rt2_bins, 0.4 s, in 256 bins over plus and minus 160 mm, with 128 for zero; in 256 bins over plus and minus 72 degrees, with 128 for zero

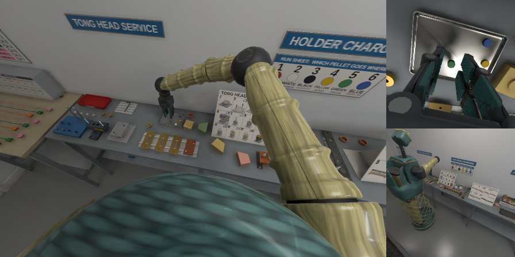R 709 325 917, 0 -1 -100, -4 -100 1, 28. Base. Camera 121 17 1637, 57 14 -81, 23 -97 0

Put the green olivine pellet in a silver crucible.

0 129 123 104 128 128 128 190 128 128 128
